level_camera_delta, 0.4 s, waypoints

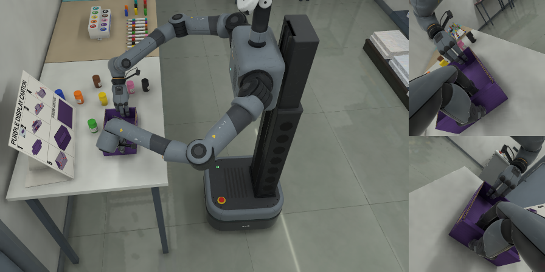R -346 1149 1127, 1 100 -7, 9 -7 -99, 5, tips 17 36 123, 24 57 124, 6 57 124, -13 42 56. L -328 1148 913, -1 100 8, 8 8 -99, 5, tips 17 -31 123, 24 -52 125, 6 -52 124, -14 -43 57. Base. Camera 1989, 1 76 65, 100 -2 0

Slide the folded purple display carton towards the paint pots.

R502500500500500501495t501511496i499494498m500495497r500500500 L502499500499500501495t501487497i499509497m500503498r500500500
